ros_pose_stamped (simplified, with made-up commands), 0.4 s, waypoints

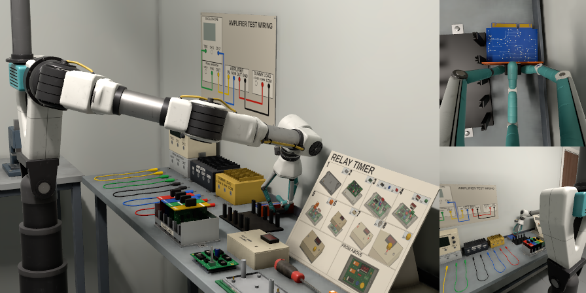R 692 -211 27, 9 37 -93, 82 -56 -14, 39, tips 0 -23 200, 20 13 200, 27 -16 165. Base. Camera -434 -2036 676, 44 87 -21, 89 -45 0
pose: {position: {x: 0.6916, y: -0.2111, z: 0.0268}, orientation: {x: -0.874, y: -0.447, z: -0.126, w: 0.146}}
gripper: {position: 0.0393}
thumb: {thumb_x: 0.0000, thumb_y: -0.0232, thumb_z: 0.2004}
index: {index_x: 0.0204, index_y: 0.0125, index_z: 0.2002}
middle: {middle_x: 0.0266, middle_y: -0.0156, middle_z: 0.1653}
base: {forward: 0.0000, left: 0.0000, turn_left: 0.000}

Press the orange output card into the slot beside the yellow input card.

pose: {position: {x: 0.6916, y: -0.2111, z: 0.0468}, orientation: {x: -0.874, y: -0.446, z: -0.126, w: 0.144}}
gripper: {position: 0.0236}
thumb: {thumb_x: 0.0000, thumb_y: -0.0158, thumb_z: 0.1984}
index: {index_x: 0.0144, index_y: 0.0070, index_z: 0.1983}
middle: {middle_x: 0.0265, middle_y: -0.0157, middle_z: 0.1652}
base: {forward: 0.0000, left: -0.0001, turn_left: 0.000}
